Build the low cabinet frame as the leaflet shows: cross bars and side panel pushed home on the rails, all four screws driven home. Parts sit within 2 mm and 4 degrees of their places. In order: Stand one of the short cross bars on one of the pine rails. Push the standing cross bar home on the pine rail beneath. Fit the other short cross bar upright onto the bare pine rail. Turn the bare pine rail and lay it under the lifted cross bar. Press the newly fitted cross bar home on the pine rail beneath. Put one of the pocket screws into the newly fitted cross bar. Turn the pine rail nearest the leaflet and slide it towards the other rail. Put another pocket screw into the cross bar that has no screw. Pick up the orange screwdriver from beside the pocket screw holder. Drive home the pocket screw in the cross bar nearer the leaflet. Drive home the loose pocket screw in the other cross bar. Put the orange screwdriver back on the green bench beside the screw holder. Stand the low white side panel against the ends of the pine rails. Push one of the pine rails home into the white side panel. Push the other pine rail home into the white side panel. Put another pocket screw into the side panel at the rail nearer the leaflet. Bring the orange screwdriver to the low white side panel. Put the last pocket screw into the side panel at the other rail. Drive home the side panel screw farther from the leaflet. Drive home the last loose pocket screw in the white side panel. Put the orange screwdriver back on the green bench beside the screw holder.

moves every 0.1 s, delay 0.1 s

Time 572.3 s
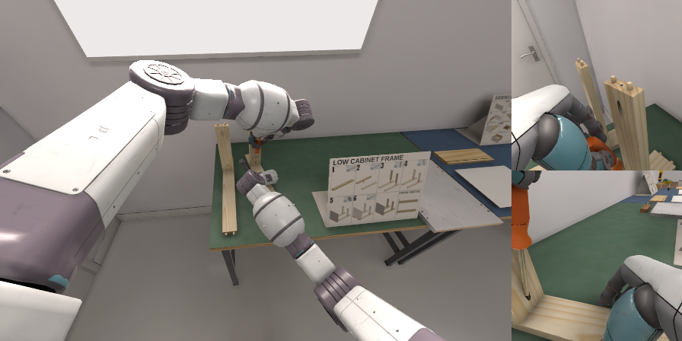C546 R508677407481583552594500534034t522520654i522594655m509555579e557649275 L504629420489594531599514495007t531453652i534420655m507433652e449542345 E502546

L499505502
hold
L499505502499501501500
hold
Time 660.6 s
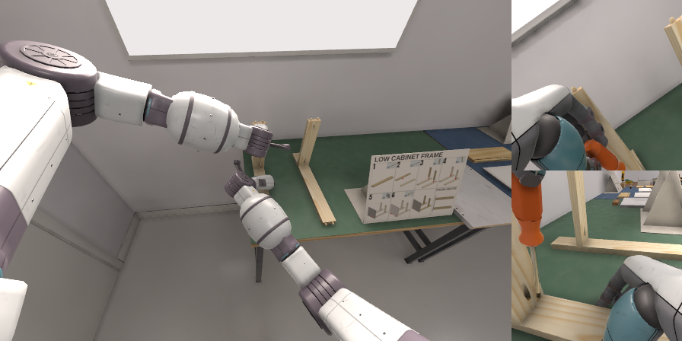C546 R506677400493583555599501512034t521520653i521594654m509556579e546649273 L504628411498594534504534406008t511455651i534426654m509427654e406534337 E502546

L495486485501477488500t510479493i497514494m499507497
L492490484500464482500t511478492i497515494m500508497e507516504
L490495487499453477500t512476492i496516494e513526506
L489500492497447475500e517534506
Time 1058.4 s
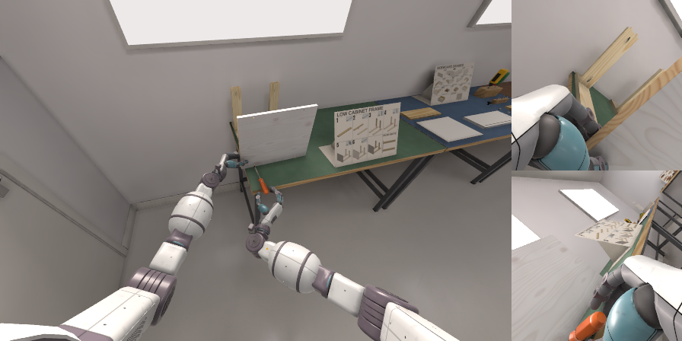C546 R510680387470500595594483529043t521527653i534590654m509590654e582649264 L484669433588524540541500409012t522458653i533426654m509425654e426648276 E502546

Rt500505500i500495500m500495500
Rt500504500i500495500m500495500
Ri500495500m500495500
Rt500503500i500495500m500495500
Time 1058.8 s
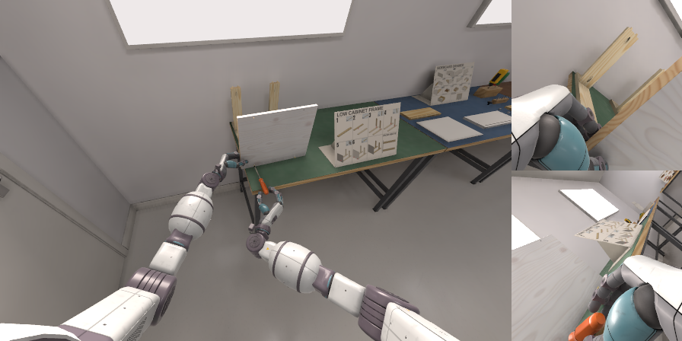C546 R510680387470500595594483529031t522532653i534584655m509584654e583649264 L484669433588524540541500409012t522458653i533426654m509425654e426648276 E502546

Rt500504500i500495500m500495500
Ri500495500m500495500
Rt500504500i500495500m500495500
Rt500504500i500501500m500495500
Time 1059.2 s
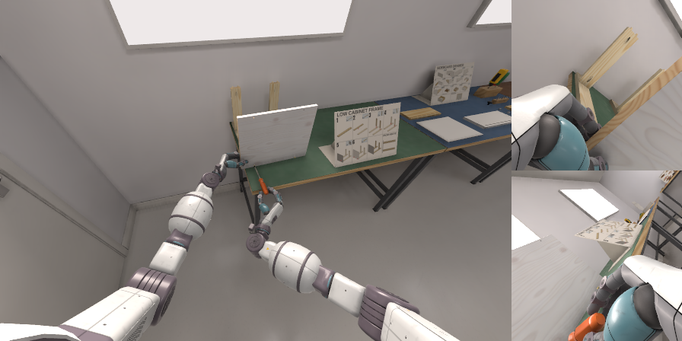C546 R511680387470500595594483529021t522536653i534578655m509578654e583649264 L484669433588524540541500409012t522458653i533426654m509425654e426648276 E502546

Rt500499500m500495500
Rm500498500
Rt500510497i499492498m500496498
Rt501520494i498488497m500494496
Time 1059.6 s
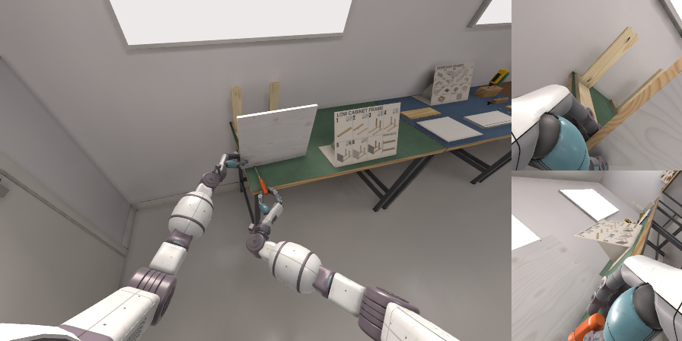C546 R511680387470500595594483529020t522536654i534579655m509574655e583649264 L484669433588524540541500409012t522458653i533426654m509425654e426648276 E502546

Rt501516496i499491498m500496498
Rt502517495i498490497m500496498
Rt503519495i498488497m500495498
Rt503520494i498487496m499494497
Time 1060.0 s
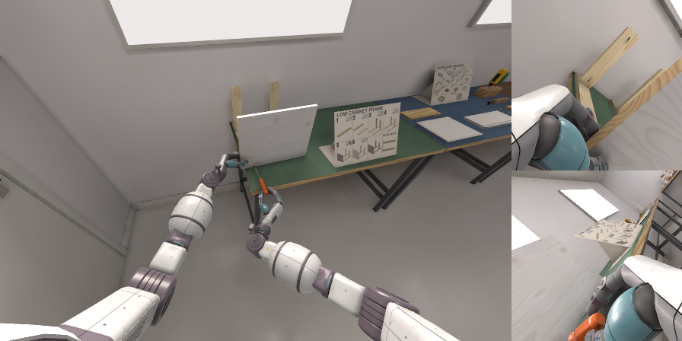C546 R511680387470500595594483529014t521540653i534577655m509572653e583649264 L484669433588524540541500409012t522458653i533426654m509425654e426648276 E502546

Rt504521493i498486496m499493497
Rt504521493
R500500501t504522493i497484495m500494498
R499499503t504523493 L501501499
R498499504497500508500t504523492 L501501498
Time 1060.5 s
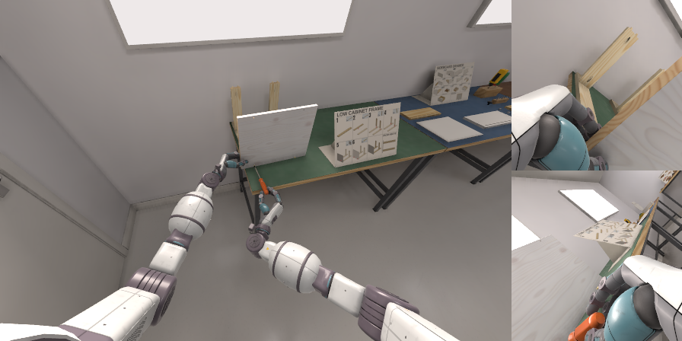C546 R511680387470500596594483529012t521541653i535577655m508569652e583649264 L484669433588524540541500409012t522458653i533426654m509425654e426648276 E502546

R498498505493501522500t504526491i496482494m500493497
R497498505489501534500t505528489i496481493m500492496
R497498504488501538500
R497498504488501539500
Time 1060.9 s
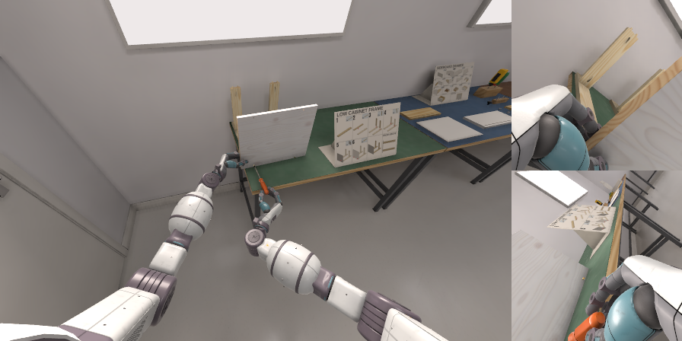C546 R510679388471500596594517528011t520542652i536577655m509570653e582650261 L484669433588524540541500409012t522458653i533426654m509425654e426648276 E502546

R497499504488501539500
R497499503487500540500t510526491m499489496
R497499503487500540500
R498498503488500540500
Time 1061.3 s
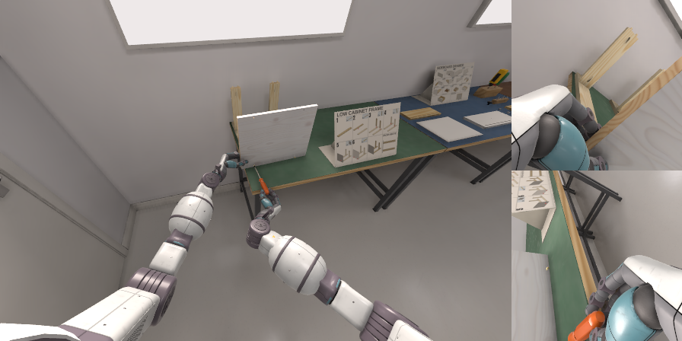C546 R510679388472501596572567520007t516545651i536576655m509570653e583652255 L484669433588524540541500409012t522458653i533426654m509425654e426648276 E502546

R498499502488500539500t514522492i494480493m500495498
R498500502487500539500
R498499502487500540500
R498499503487499541500t517522492i495481493m500497498
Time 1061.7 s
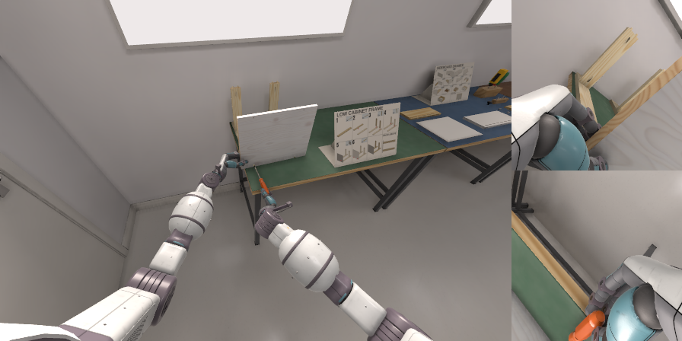C546 R510679388473502596527596506003t514547650i536576655m509565652e587652251 L484669433588524540541500409012t522458653i533426654m509425654e426648276 E502546

R499500503488499541500
R499500503488499540500t519523492e524491500
R498500503488499540500
R498500503490499533500t520524491i494481493m499498499
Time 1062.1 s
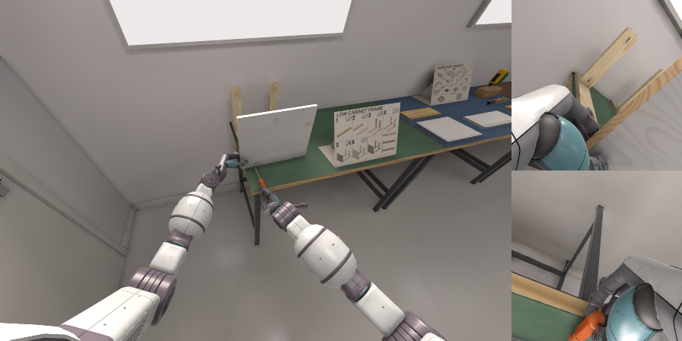C546 R510678388472502596474596491003t514546651i536575655m509565651e594650249 L483669433588524540541500409012t522458653i533426654m509425654e425648276 E502546

R499501503494499518500
Rt522524490i494480492
hold
R498501503500499502500
